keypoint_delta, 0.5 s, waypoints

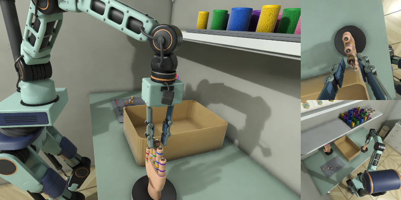R 39 305 428, 0 100 0, -94 0 -34, 32. Base. Camera 531, 2 39 92, 100 -6 0

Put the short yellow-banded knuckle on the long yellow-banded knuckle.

R485460561500499500500500501
